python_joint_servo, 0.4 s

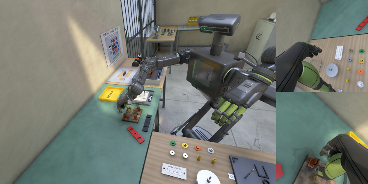R joints 89 8 -93 61 53 -87 92, 642 -68 920, 0 0 -100, 80 -60 0, 14, tips 15 26 124, 16 68 125, 7 43 74, -10 41 66, -21 40 59. L joints 105 85 -53 120 96 -104 35, 337 373 1171, 0 0 -100, -100 0 0, 96, tips 15 12 123, 21 -106 124, 4 -106 125, -13 -107 122, -28 -104 102. Torso joints 383. Base. Camera 739 587 1537, -25 -78 -58, -93 36 -8
right.servo_j([1.549, 0.136, -1.622, 1.066, 0.930, -1.524, 1.608])
right.gripper.move(0.014)
right.move_thumb(0.015, 0.026, 0.124)
right.move_index(0.016, 0.068, 0.125)
right.move_middle(0.007, 0.043, 0.074)
right.move_ring(-0.010, 0.041, 0.066)
right.move_little(-0.021, 0.040, 0.059)
left.servo_j([1.835, 1.480, -0.930, 2.097, 1.674, -1.813, 0.618])
left.gripper.move(0.096)
left.move_thumb(0.015, 0.012, 0.123)
left.move_index(0.021, -0.106, 0.124)
left.move_middle(0.004, -0.106, 0.125)
left.move_ring(-0.013, -0.107, 0.122)
left.move_little(-0.028, -0.104, 0.102)
torso.move(0.383)
base.move(0.000, 0.000, 0.000)

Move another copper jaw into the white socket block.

right.servo_j([1.512, 0.131, -1.632, 1.057, 0.904, -1.499, 1.625])
right.gripper.move(0.015)
right.move_index(0.015, 0.068, 0.125)
right.move_middle(0.007, 0.044, 0.074)
right.move_little(-0.022, 0.040, 0.058)
